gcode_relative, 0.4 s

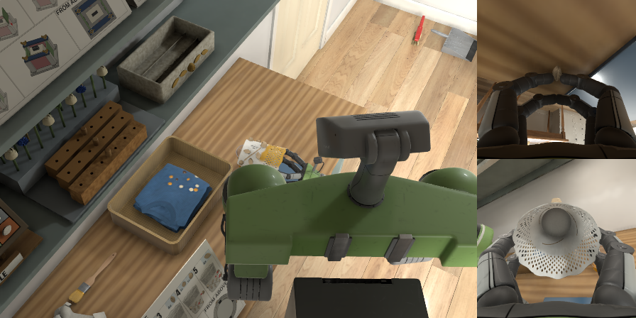R 562 90 198, 33 93 14, 92 -29 -28, 112, tips 18 -64 147, 18 64 147, -18 64 147, -18 -62 147. L 397 104 16, 0 -34 -94, 100 0 0, 7, tips 18 12 131, 18 -12 131, -18 -6 130, -18 6 130. Base. Camera -527 263 1606, 62 -3 -78, 0 -100 3

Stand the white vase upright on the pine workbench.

T1 G91 G1 X-0.3 Y0.1 Z0.3 A0.0 B0.0 C0.0 S97.0
T2 G91 G1 X12.6 Y16.8 Z80.2 A3.6 B3.0 C23.5 S0.0
T2 M100 (thumb) 0.0 -0.2 -1.0
T2 M100 (index) 0.0 0.4 -0.3
T2 M100 (middle) 0.0 1.0 -0.9
T2 M100 (ring) 0.0 -0.1 -0.6
